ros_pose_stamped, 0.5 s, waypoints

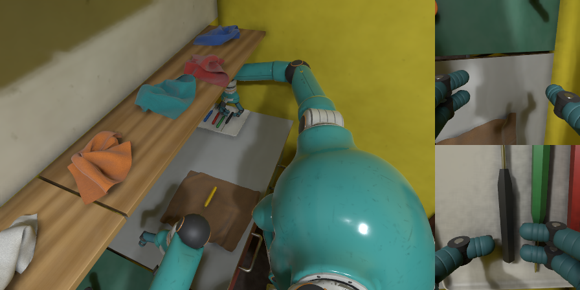R 388 -635 833, 1 0 -100, 98 -19 0, 22, tips 0 -20 130, 12 19 131, -12 19 131. L 437 123 951, 57 0 -82, 80 -20 56, 79, tips 0 49 145, 12 -47 147, -12 -48 147. Base. Camera 156 351 1659, 22 -67 -71, -97 -24 -7
right_pose: {position: {x: 0.3885, y: -0.6354, z: 0.8331}, orientation: {x: 0.772, y: 0.636, z: 0.004, w: 0.000}}
right_gripper: {position: 0.0221}
right_thumb: {thumb_x: 0.0000, thumb_y: -0.0202, thumb_z: 0.1296}
right_index: {index_x: 0.0115, index_y: 0.0190, index_z: 0.1309}
right_middle: {middle_x: -0.0115, middle_y: 0.0189, middle_z: 0.1308}
left_pose: {position: {x: 0.4372, y: 0.1233, z: 0.9507}, orientation: {x: 0.738, y: 0.604, z: 0.232, w: 0.192}}
left_gripper: {position: 0.0790}
left_thumb: {thumb_x: 0.0000, thumb_y: 0.0487, thumb_z: 0.1453}
left_index: {index_x: 0.0115, index_y: -0.0472, index_z: 0.1469}
left_middle: {middle_x: -0.0115, middle_y: -0.0476, middle_z: 0.1470}
base: {forward: 0.0000, left: 0.0000, turn_left: 0.000}

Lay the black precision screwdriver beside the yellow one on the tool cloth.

right_pose: {position: {x: 0.3867, y: -0.6364, z: 0.8257}, orientation: {x: 0.772, y: 0.635, z: 0.004, w: 0.001}}
right_gripper: {position: 0.0227}
right_thumb: {thumb_x: 0.0000, thumb_y: -0.0205, thumb_z: 0.1296}
right_index: {index_x: 0.0115, index_y: 0.0189, index_z: 0.1308}
right_middle: {middle_x: -0.0115, middle_y: 0.0186, middle_z: 0.1308}
left_pose: {position: {x: 0.4373, y: 0.1233, z: 0.9507}, orientation: {x: 0.739, y: 0.603, z: 0.232, w: 0.191}}
left_gripper: {position: 0.0794}
left_thumb: {thumb_x: 0.0000, thumb_y: 0.0488, thumb_z: 0.1453}
left_index: {index_x: 0.0115, index_y: -0.0475, index_z: 0.1469}
left_middle: {middle_x: -0.0115, middle_y: -0.0479, middle_z: 0.1469}
